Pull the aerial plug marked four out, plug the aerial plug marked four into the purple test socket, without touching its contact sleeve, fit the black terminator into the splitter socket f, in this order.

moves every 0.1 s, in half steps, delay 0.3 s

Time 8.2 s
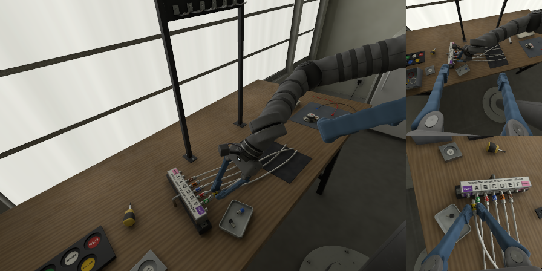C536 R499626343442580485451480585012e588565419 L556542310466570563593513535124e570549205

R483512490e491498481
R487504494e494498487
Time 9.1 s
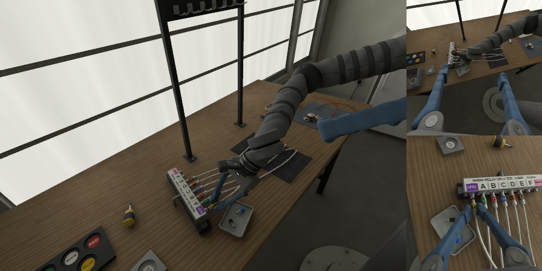C536 R497634340441580487451478585012e586565413 L556542310466570563593513535124e570549205

hold
R491498495
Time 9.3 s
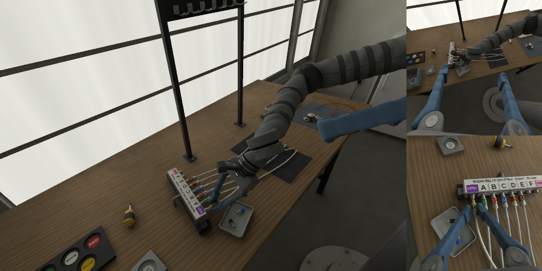C536 R496634340442580487451478585012e585565412 L556542310466570563593513535124e570549205

hold
R494498497
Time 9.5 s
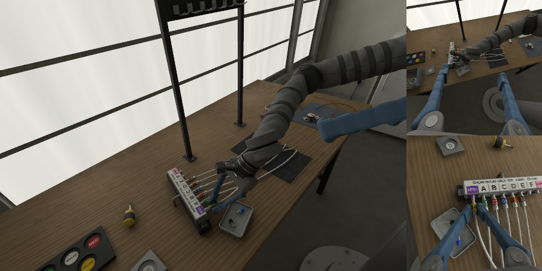C536 R496634340442580487452478585012e585565411 L556542310466570563593513535124e570549205

hold
R494498497
